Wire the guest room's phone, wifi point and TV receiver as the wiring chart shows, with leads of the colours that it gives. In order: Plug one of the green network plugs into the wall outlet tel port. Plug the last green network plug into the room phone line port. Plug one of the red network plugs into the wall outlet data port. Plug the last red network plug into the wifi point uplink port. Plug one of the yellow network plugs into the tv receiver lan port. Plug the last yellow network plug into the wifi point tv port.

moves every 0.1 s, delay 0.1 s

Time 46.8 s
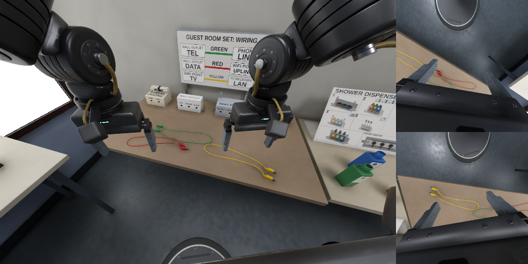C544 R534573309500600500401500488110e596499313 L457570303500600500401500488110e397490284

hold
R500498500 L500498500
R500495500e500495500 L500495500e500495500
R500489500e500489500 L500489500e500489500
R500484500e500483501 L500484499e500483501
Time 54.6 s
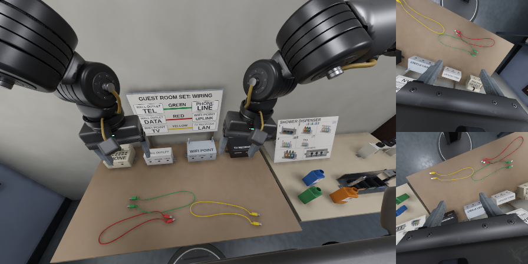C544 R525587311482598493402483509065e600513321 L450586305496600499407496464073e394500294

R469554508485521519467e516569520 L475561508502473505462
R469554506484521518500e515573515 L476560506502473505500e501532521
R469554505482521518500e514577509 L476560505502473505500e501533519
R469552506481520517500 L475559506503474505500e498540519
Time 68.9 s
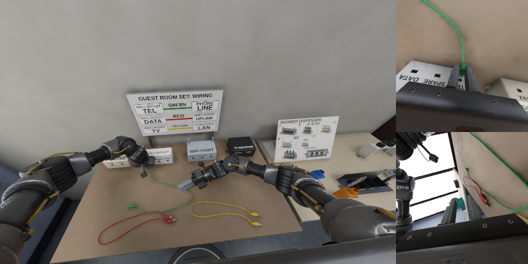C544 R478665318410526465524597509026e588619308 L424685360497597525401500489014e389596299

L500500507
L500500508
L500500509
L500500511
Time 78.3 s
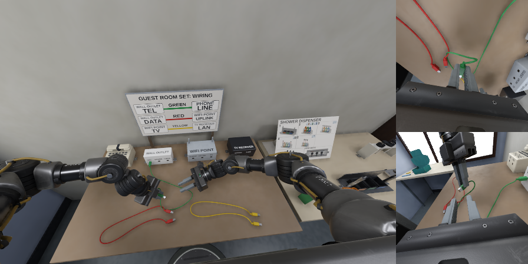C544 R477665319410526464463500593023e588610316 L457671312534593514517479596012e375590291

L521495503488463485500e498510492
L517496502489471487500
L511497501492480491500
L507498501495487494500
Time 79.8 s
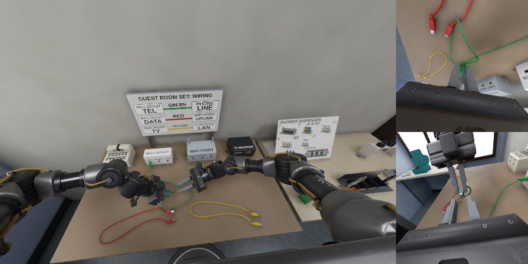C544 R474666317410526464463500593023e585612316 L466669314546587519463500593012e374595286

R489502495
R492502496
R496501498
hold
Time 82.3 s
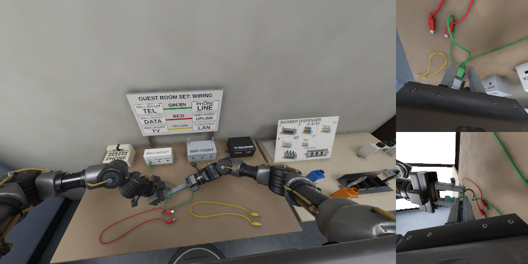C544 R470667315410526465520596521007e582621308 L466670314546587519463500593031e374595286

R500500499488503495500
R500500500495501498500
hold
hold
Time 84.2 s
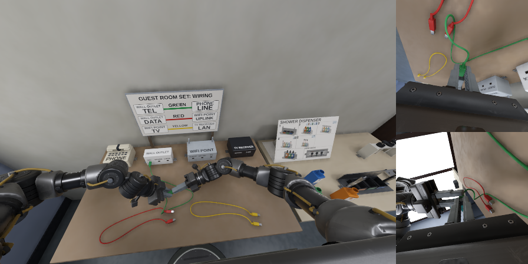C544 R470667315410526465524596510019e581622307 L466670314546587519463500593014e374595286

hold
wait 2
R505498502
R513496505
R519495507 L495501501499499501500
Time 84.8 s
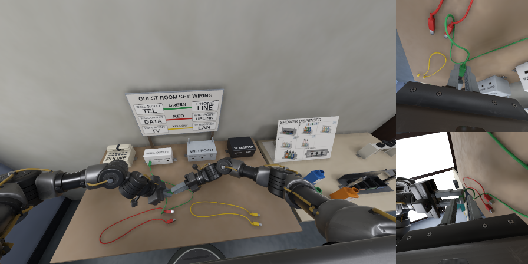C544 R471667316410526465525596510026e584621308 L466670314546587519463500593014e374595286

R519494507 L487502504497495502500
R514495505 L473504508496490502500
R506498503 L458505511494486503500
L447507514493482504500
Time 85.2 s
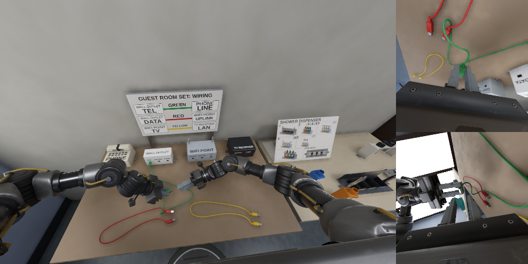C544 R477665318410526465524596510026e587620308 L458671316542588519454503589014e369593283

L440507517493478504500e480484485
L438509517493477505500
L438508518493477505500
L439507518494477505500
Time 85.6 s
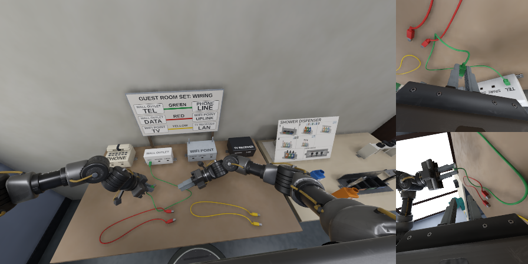C544 R478665318410526465525596510026e588620308 L434674323531593521429508570014e362587277

L437507518495476504500
L436508517496476504500
L437508517497476504500e492493491
L438508517498476505500e494493494
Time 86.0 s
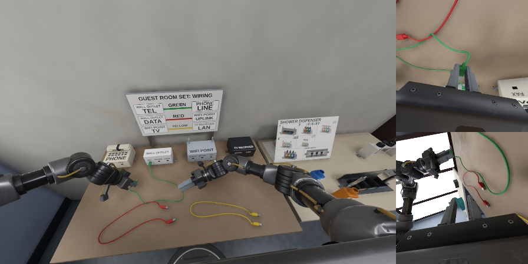C544 R478665318410526465524596510026e588620308 L408677330519596522409508542014e358584272

L438507518499476505500e496495496
L438507518499476504500e498498497
L439507518500476504500
L449508519501480503500
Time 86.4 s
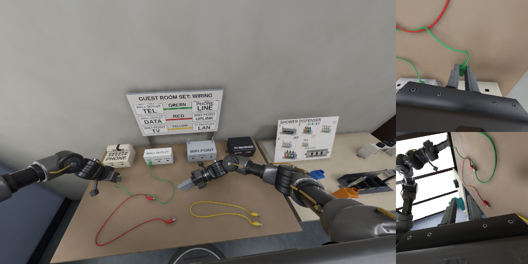C544 R477665318410526465524596510026e588620308 L382681337505597524400503508014e357583270

L463508522501486503500
L479508522501492502500
L491506519
L497504514500499501500
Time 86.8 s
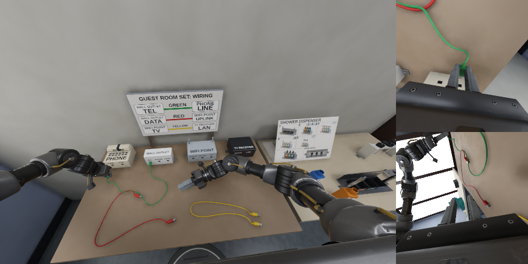C544 R478666318410526465525596510026e588620308 L368684345498597525401500490014e361586275

L500502509
L500501505
L500501503
hold
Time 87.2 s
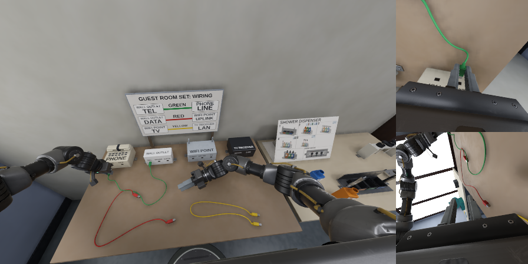C544 R478665318410526465524596510026e588620308 L367685349497597525401500490014e363587278

hold
hold
L498500504
L496500508
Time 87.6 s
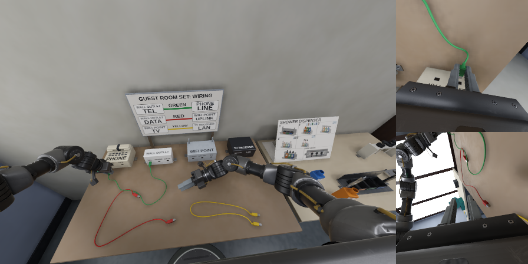C544 R478666318410526465524596510026e588620308 L367685349497597525401500490014e363587279

L497500510
L498500510
L498500509
L499500507
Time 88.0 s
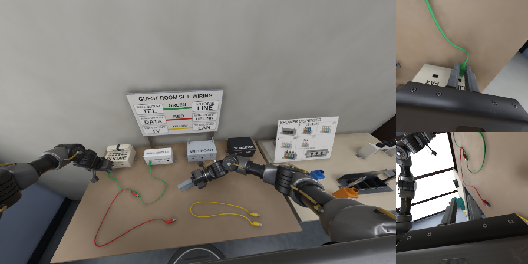C544 R478666318410526465524596510026e588620308 L366685353497597525401500490014e366588282

L500500507
L499499507
L499499508
L499500510
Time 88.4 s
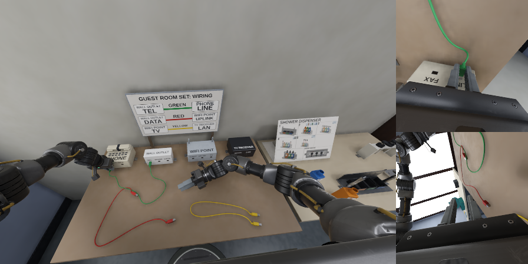C544 R477665318410526465524596510026e587620308 L365685356497597525400500490014e369588285

L498500512
L498500512
L498500512
L498500513
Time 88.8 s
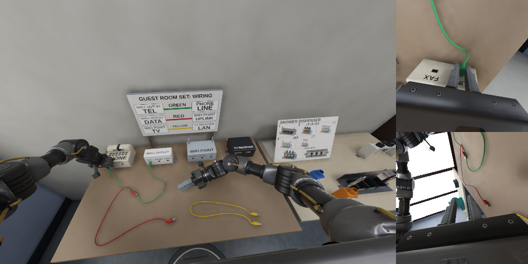C544 R477665319410526465524596510026e587620309 L365685358498597524400500490014e371588289

hold
hold
L499501504
L499501499
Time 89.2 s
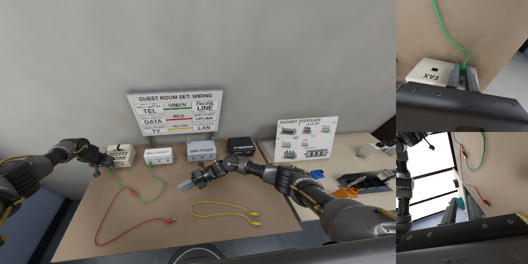C544 R477665319410526465524596510026e587620309 L365685359498597523401500490014e371588289

L499501498
hold
L500500499
hold
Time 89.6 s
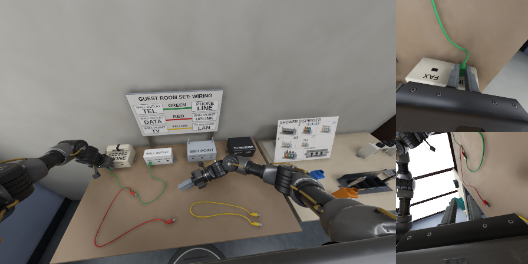C544 R478666318410526465524596510026e588620308 L365685357497597525401500490014e369588286

L500500499
L500500499500500500514
hold
hold
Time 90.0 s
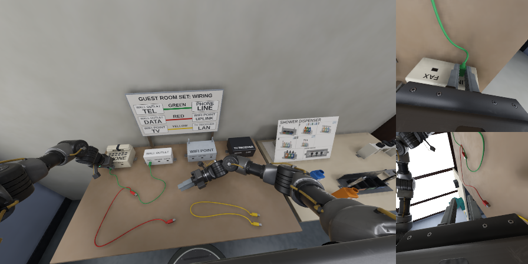C544 R478666318410526465524596510026e588620308 L365686357497597525401500490025e369588286

hold
R500499500504499501497 L501495498
R500500500510497504497 L501486495e489488495
R501500500520494508500 L506481489498508501500
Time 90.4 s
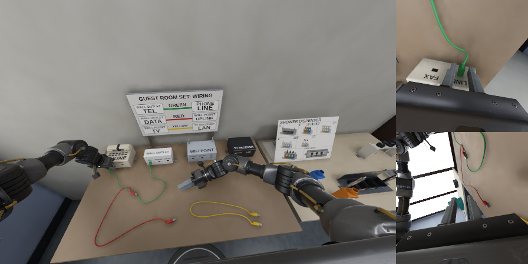C544 R477665318410526465522596516023e588619308 L365683356497597525401500490028e367586284

R501500499530491511500 L516482481496521502500
R500500500538489514500 L526487475494535503500
R500500500542487516500 L532494474493544503500
R500500501545487518500 L536499473493549502500
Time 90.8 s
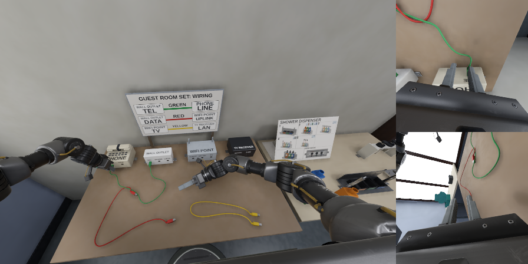C544 R478665318410527465498578562023e588616312 L375678348503598518406496533028e363580282

R501500501546487518500 L537500473494550501500
R501501500544487517500 L537500473495550499500e501491505
R501500500540488515500 L536499473496551497500e503492508
R500501500532491512500 L536499473497551496500e503493506
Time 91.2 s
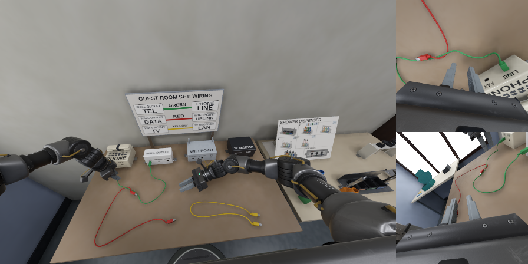C544 R478665318410526464470524592023e589612315 L390677336512599506451501587028e363577283

R500500501522494509500 L536500473499550495500e504496507
R500500500513496505500 L535500474500547493500e504496507
L532499476500543492500
L526502480500536493500
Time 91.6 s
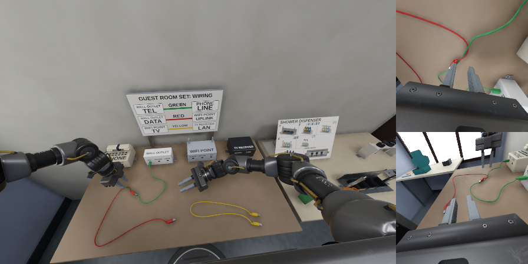C544 R478665319410526464463500593023e589610316 L404677326521598494517502598028e364575286

L517508487501524495500
L510511492501514497500
L504510496
L501507499500501499500
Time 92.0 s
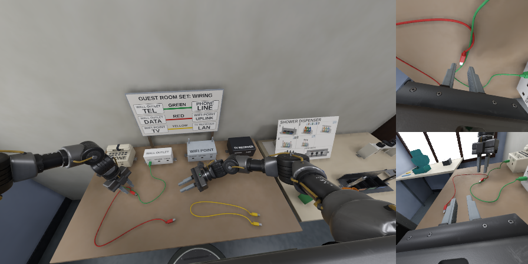C544 R478665319410526464463500593023e589610316 L409681322523597490541500591028e366577287

L500504500
L500502500
hold
hold
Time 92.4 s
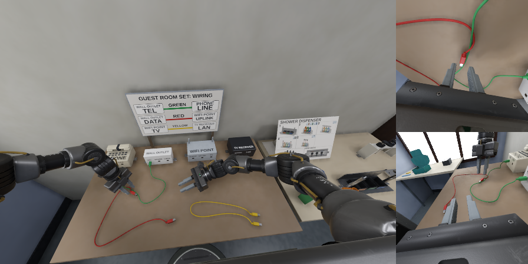C544 R478665319410526464463500593023e589610316 L409682322524596490541500591028e367578287

hold
L499507501
L499514501
L500517500
L500515500
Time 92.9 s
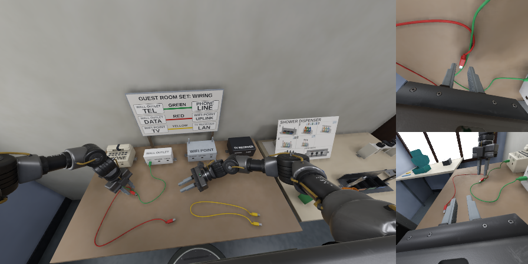C544 R478665319410526464463500593023e589610316 L409686322524596489541500591028e368581288

L500511500
L500509500
L500507500
L500506500
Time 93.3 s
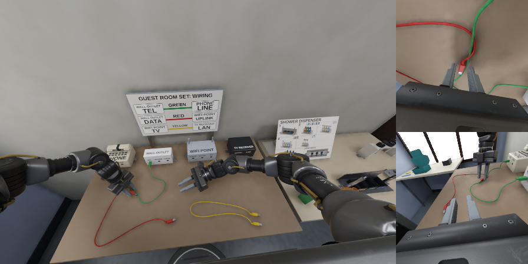C544 R478665319410526464463500593023e589610316 L409690322524596489541500591028e370583289

L500504500
hold
hold
L500500499500500500472
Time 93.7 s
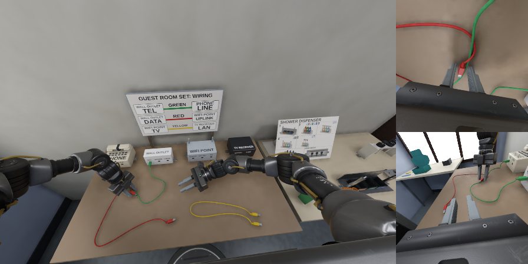C544 R478665319410526464463500593023e589610316 L409692322524596490541500591028e370584289

hold
hold
hold
hold
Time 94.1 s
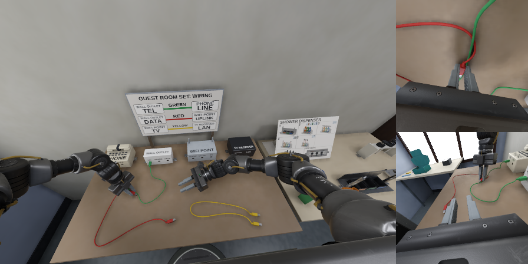C544 R478665319410526464463500593023e589610316 L409692322524596489541500591012e370584289

hold
L501489500
L503478500500498500500
L514468498501494499500
L529465495501488496500e487485491
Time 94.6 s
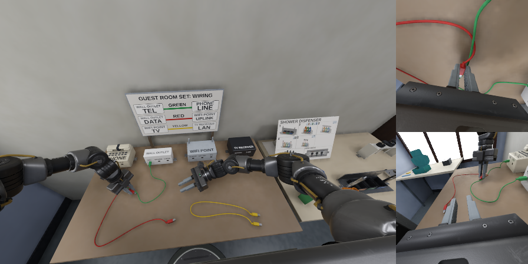C544 R478665318410526464463500593023e589610316 L411684322525596491537499593012e367580287

L547471492502482493500e490495490
L559481491502476490500e494506490
L566488489501474488500
L566489490501474487500
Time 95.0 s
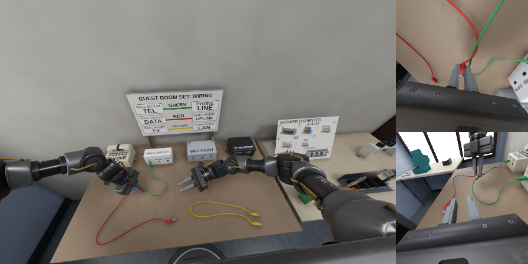C544 R478665319410526464463500593023e588611316 L434675319537593503506494600012e365581284

L564489490500475486500
L561489490499476486500
L550490492499481488500
L537492494499486491500e509515501
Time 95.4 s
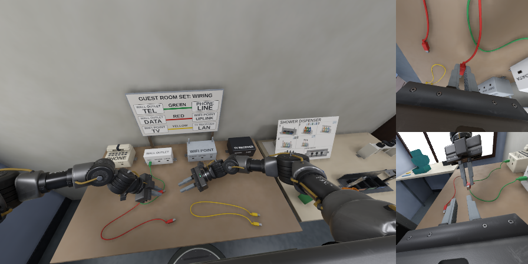C544 R478665319410526464463500593023e588611316 L458671315550585517473497596012e368591282

L524495496499491494500
L515498498499495496500
L508499498500497497500
R500500500 L505499499
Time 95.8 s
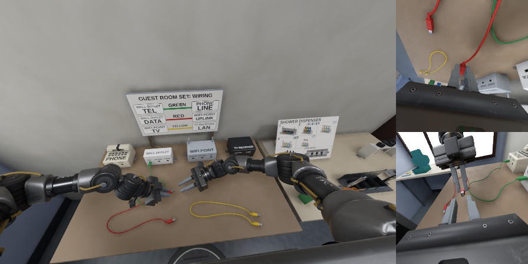C544 R478665318410526464463500593023e589610316 L465669314554582521464500593012e370594282

hold
hold
hold
R493502497501500500500
R486504495501500499500
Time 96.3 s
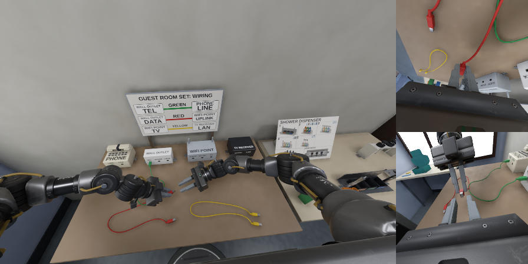C544 R478666319410526465463500593023e588611316 L466669314554582522463500593012e370595282

R483504494
R486503495501500499500
R489503495
R491502496
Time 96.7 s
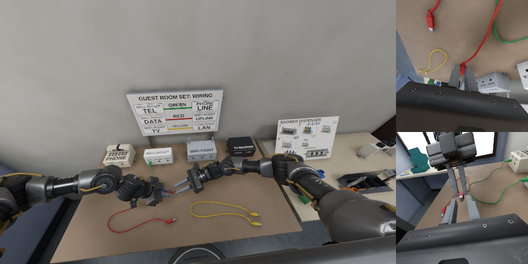C544 R472667316411528465463499593023e583612316 L466669314554581522463500593012e370595282

R495501498
hold
hold
R500500500500500500477
hold
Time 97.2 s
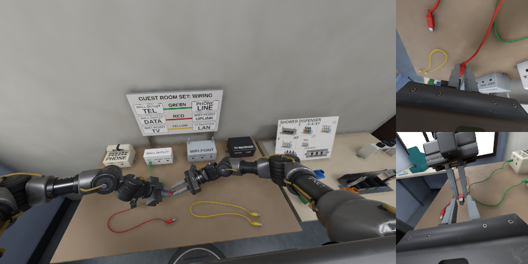C544 R470668316411528465463499593023e582613316 L466669314554582522463500593012e370595282

hold
hold
hold
hold
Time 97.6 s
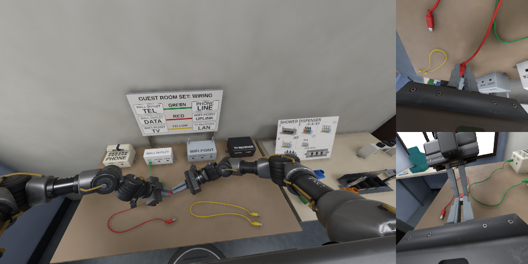C544 R470668315411528465463499593007e582613316 L466669314554582522463499593012e370595282

L500500499499500500519
hold
hold
R500500499
hold
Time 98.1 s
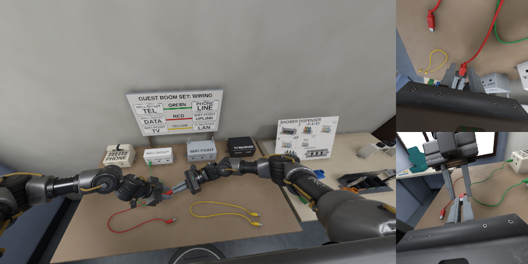C544 R469668316411528465463499593007e582613316 L466669314554582521463500593031e370595283

hold
R500500500491503496500
R500500500476507491500 L501500500500500501500
R500500500463511486500
R500500500454514482500 L501501500499500502500
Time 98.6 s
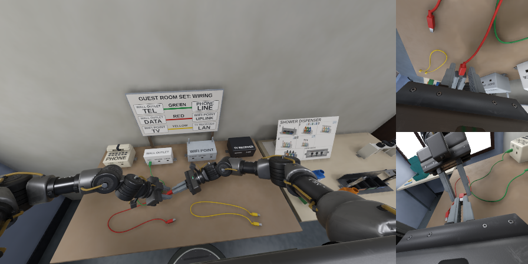C544 R469668316411528465473531591007e582615314 L466669314553582521463500593031e371595283

R500500500449516480500 L500501500499500503500
R500500499448517480500 L500501500499500503500
R500500500450516481500 L500501500499500502500
R500499500455514483500 L500501500499500502500
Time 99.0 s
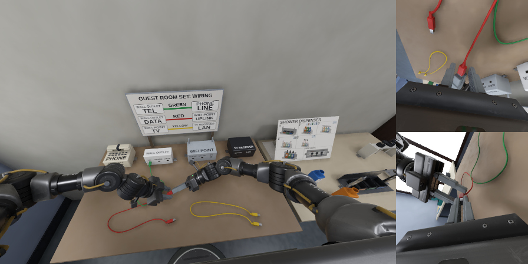C544 R469668316411528465509587548007e581619310 L466670314550584520463500593031e372594285

R500499500465511487500 L500500500499500502500
R500500500476507491500 L500500500
R500500500487504495500
R500500500
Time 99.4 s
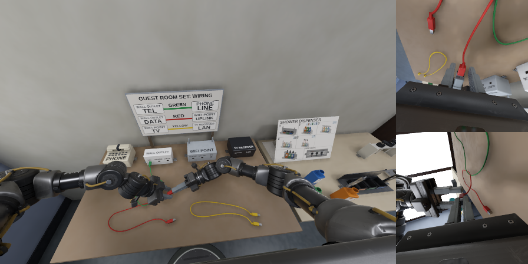C544 R469668316411528465526596511007e580622308 L466670314549585519463500593031e373594287

hold
hold
L500500500500500500469
hold
hold
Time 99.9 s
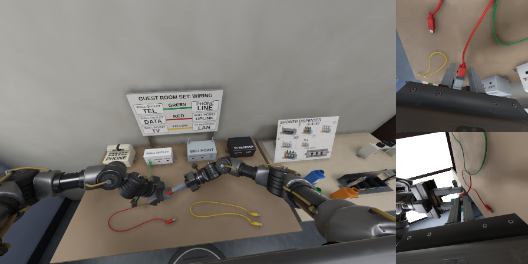C544 R469668316411528465526596510007e581622308 L466670314549585519463500593022e373594287

hold
hold
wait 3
R500500500500500500519
hold
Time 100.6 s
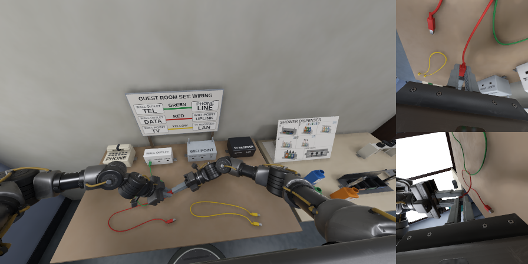C544 R469668316411528465526596511009e581622308 L466670314549585519463500593014e373594287

hold
hold
R505498501
R513496504
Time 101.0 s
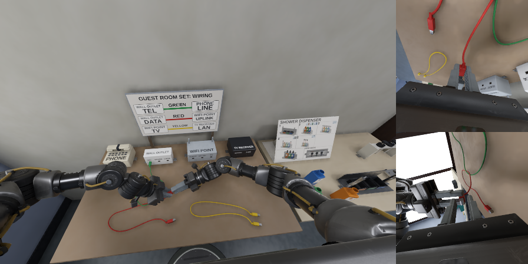C544 R470668316411528465526596511026e581622308 L466670314549585519463500593014e373594287

R518494507 L499501504499496501500
R519494507 L498504510496490503500
R514495506 L494507521491480505500
R507498503 L491511532488469507500
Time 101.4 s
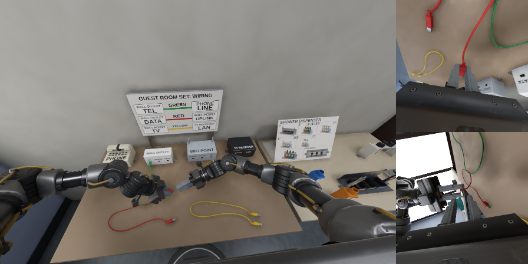C544 R477665319411528465526596511026e587620309 L465672318543588520450504587014e376594290

L488513540487461508500e530496528
L486515543489456509500e536497529
L485514545491453509500
L486514545494451509500
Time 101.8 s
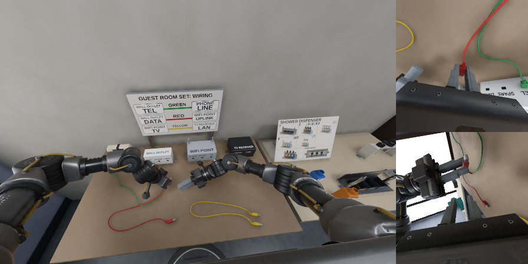C544 R477665319411528465526596511026e587619308 L459678335519595524409508542014e389593300

L487514544497456508500
L489513542500466506500
L491511535501478504500
L495508526501489502500
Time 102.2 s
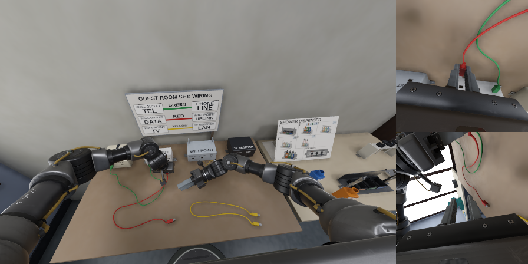C544 R477665318411528465526596511026e587619308 L454683352498597525400500492014e404595307

L497506516
L499503510
L499502506
L500501504
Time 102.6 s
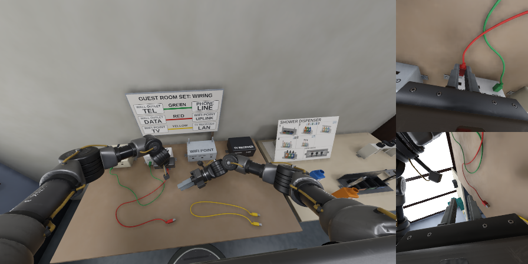C544 R477665319411528465526596511026e587619309 L453685358497597526401500490014e407596308

hold
hold
L500500500
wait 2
L498500504e501496502
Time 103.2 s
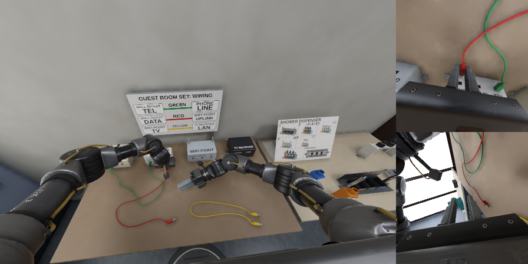C544 R477665319411528465526596511026e587619309 L453685358497597526401500490014e407596308

L496500509e502495503
L496499511e503496503
L497499510e504497503
L499499509
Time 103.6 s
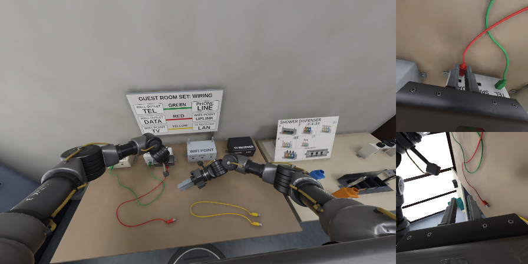C544 R477665319411528465526596511026e587619308 L452685362497597526401500490014e409594309

L499500508
L499500507
L499500507
L499499508
